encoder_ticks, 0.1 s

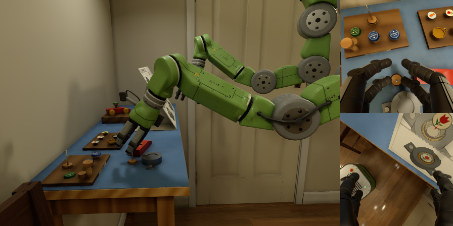R joints 8 -2 65 66 123 163 143, 548 -202 119, 19 23 -95, 80 -60 2, 126, tips 18 -74 147, 18 74 147, -18 74 147, -18 -74 147. L joints 3 -2 49 71 32 -102 122, 647 231 55, 55 3 -84, 6 -100 0, 16, tips 18 16 147, 18 -16 147, -18 -16 146, -18 16 146. Torso joints 675. Base. Camera 350 776 288, 28 -93 -23, -96 -28 -3
2144,2025,2784,2798,3447,3908,3680,126,18,-74,147,18,74,147,-18,74,147,-18,-74,147,2086,2023,2609,2854,2407,889,3432,16,18,16,147,18,-16,147,-18,-16,146,-18,16,146,675,0,0,2048

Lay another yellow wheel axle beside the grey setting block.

2144,2026,2782,2798,3447,3907,3681,126,18,-74,147,18,74,147,-18,74,147,-18,-74,147,2094,2078,2619,2808,2417,859,3452,17,18,16,146,18,-16,146,-18,-16,146,-18,16,146,675,0,0,2048
